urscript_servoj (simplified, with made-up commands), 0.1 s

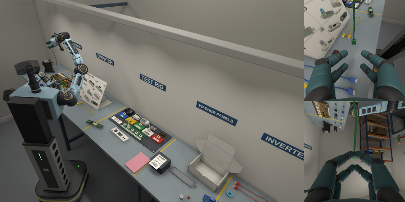R joints 118 11 -47 58 103 -84 -95, 483 48 620, 30 81 -50, -94 35 1, 0, tips 19 -8 132, 19 8 132, -19 5 131, -19 -4 131. L joints 52 30 -39 76 102 -97 15, 499 91 132, -28 -74 -61, -94 35 0, 29, tips 19 23 131, 19 -23 131, -19 -23 131, -19 23 131. Torso joints 708. Base. Camera -1167 -881 1219, 82 0 -57, 3 -100 5
right: servoj([2.0665, 0.2006, -0.8240, 1.0164, 1.7891, -1.4718, -1.6611])
right: rq_move(255)
right: set_thumb([0.019, -0.008, 0.132])
right: set_index([0.019, 0.008, 0.132])
right: set_middle([-0.019, 0.005, 0.131])
right: set_ring([-0.019, -0.004, 0.131])
left: servoj([0.9095, 0.5246, -0.6781, 1.3191, 1.7828, -1.6865, 0.2656])
left: rq_move(188)
left: set_thumb([0.019, 0.023, 0.131])
left: set_index([0.019, -0.023, 0.131])
left: set_middle([-0.019, -0.023, 0.131])
left: set_ring([-0.019, 0.023, 0.131])
set_torso([0.708])
set_base([0.000, 0.000, 0.0000])

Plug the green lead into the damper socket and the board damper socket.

right: set_thumb([0.019, 0.019, 0.115])
right: set_index([0.019, -0.031, 0.103])
right: set_middle([-0.019, -0.029, 0.105])
right: set_ring([-0.019, 0.031, 0.104])
left: servoj([0.9093, 0.5161, -0.6836, 1.3168, 1.7801, -1.6857, 0.2622])
left: set_thumb([0.019, 0.022, 0.131])
set_base([0.000, 0.000, 0.0002])
